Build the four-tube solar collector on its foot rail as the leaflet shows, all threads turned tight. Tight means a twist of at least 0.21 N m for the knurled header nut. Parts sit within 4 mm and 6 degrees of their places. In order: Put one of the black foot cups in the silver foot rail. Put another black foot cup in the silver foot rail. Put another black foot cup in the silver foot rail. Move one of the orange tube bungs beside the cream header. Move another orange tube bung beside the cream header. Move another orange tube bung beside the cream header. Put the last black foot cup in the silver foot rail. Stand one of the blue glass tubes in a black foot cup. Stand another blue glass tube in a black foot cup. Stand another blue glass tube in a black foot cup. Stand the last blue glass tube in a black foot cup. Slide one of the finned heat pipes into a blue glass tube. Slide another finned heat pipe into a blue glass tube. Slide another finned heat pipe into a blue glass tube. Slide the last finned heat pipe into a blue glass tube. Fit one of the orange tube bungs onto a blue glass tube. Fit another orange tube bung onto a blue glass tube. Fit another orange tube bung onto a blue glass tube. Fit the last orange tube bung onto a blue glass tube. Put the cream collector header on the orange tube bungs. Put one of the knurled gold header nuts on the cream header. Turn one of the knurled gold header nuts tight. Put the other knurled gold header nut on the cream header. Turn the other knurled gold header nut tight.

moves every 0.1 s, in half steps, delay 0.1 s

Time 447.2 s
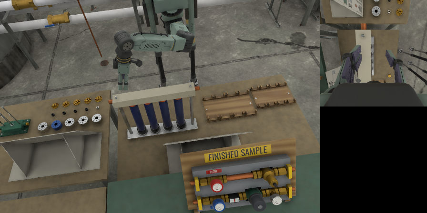C552 R416726461474596497490500600066e494713510

B488458500
B488460500
B489463500
B490467500
B492471500
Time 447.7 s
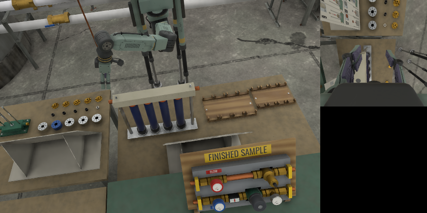C552 R394726465474597497490500600066e472713514

B493476500
B494480500
B496486500
B498492500
hold
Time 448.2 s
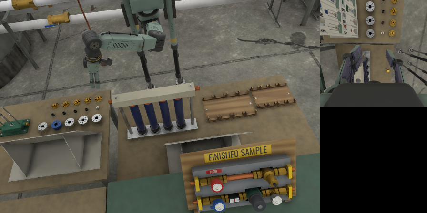C552 R382726468474597497490500600066e460713516

hold
hold
hold
hold
R527520512502488498480
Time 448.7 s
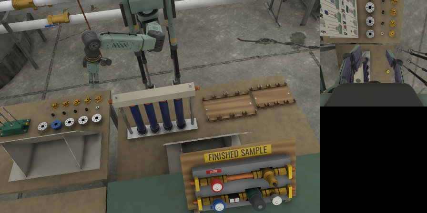C552 R381726468474596497490500600066e459713516

R558542522504476499500
R581558529504466499500
R586564533504464497500e604534524
R588568536507462495500e601532531
R588566536508462497500e597516543
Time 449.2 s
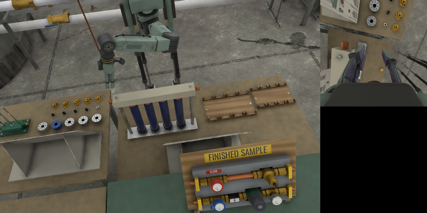C552 R398738474477597494466498594046e478719519

R590566534508462497500e598504555
R590566536506462497500e591508558
R588566536506462497500e580520555
R588568534506462497500e575530556
R588564534507462495500e571528560
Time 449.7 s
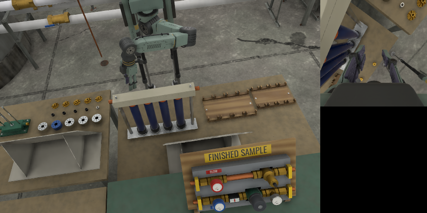C552 R421756483482598492436494576046e502724533

R588564536507462495500e566528563
R588566536506462497500e562530567
R588566534506462497500e556530568
R588564534506462497500e553526573
R586564533507464495500e547524573
